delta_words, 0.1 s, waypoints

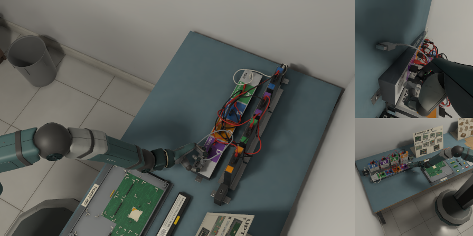R 1 1373 497, 76 52 -39, 48 -5 88, 4, tips 18 33 106, 18 59 108, 7 45 63. Base. Camera 1431, -7 89 45, 100 7 0

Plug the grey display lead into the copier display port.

R down 3 tipright 1 close 4t500505498i501495498m500500500 B500500500
